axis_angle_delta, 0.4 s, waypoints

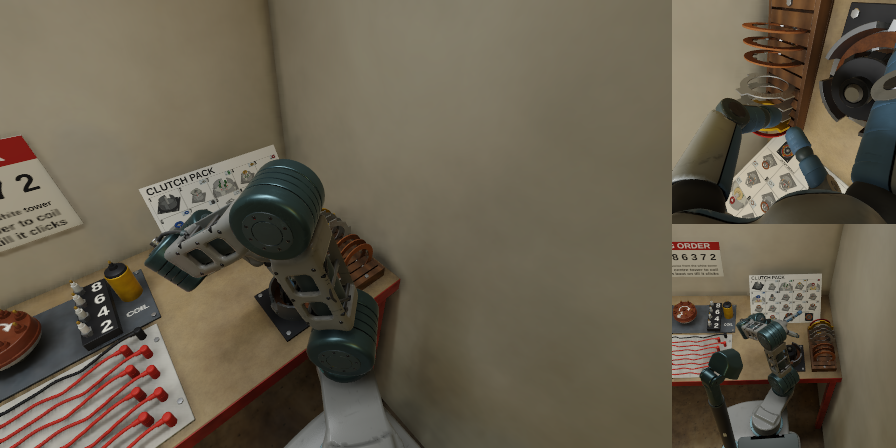R 486 -170 1038, 10 -75 -65, 65 55 -53, 13, tips 0 -17 157, 124 0 138, 0 16 158, -124 0 138. Base. Camera 4 107 1566, 57 -51 -64, -66 -75 0

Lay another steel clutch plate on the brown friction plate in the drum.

position: 1.5 -8.1 3.0; rotation: 0.26 -0.57 -0.78 26.5; gripper: 1.4; thumb: 0.0 -0.1 0.0; index: -0.1 0.0 0.1; middle: 0.0 0.0 0.0; ring: 0.1 0.0 0.1
base: 0.0 0.0 0.0
